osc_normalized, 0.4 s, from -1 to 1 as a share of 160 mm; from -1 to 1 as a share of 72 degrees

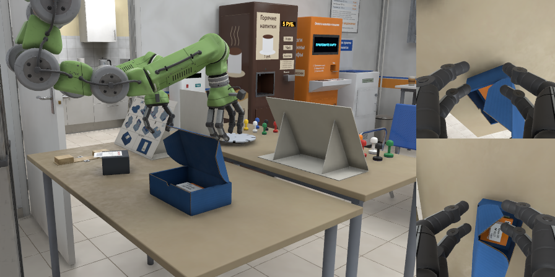R 546 -211 261, 22 2 -98, -90 -38 -21, 44, tips 18 -30 147, 18 30 147, -18 30 147, -18 -30 147. L 459 204 206, 4 -15 -99, 98 -18 7, 44, tips 18 30 147, 18 -30 147, -18 -30 147, -18 30 146. Base. Camera 0 -1285 510, 40 89 -22, 91 -41 0

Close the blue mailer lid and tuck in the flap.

[0.147, 0.027, -0.355, 0.207, 0.177, 0.226, 0.30, 0.000, 0.000, 0.000, 0.000, 0.000, 0.000, 0.000, 0.000, 0.000, 0.000, 0.000, 0.000, 0.123, -0.307, -0.101, -0.097, -0.026, -0.001, 0.30, 0.000, 0.000, 0.000, 0.000, 0.000, 0.000, 0.000, 0.000, 0.000, 0.000, 0.000, 0.000, 0.000, 0.000, 0.000]
